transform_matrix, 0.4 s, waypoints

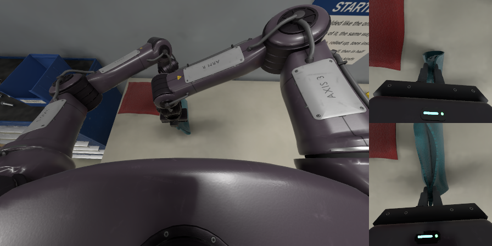R 400 39 113, 19 -5 -98, 2 -100 5, 10. L 560 44 115, 15 -9 -98, 1 -100 10, 14. Base. Head 0 63. Camera 120 1 657, 45 0 -89, 0 -100 0
right matrix: 0.981 0.020 0.195 0.400 0.030 -0.998 -0.049 0.039 0.194 0.053 -0.980 0.113; gripper: 0.010
left matrix: 0.989 0.015 0.149 0.560 0.029 -0.995 -0.094 0.044 0.147 0.097 -0.984 0.115; gripper: 0.014
base: 0.000 0.000 0.000
head: -0.001 1.100

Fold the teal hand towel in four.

right matrix: 0.978 0.069 0.196 0.398 0.076 -0.997 -0.030 0.021 0.194 0.045 -0.980 0.136; gripper: 0.006
left matrix: 0.987 0.063 0.151 0.558 0.074 -0.995 -0.070 0.034 0.146 0.080 -0.986 0.136; gripper: 0.008
head: 0.001 1.099
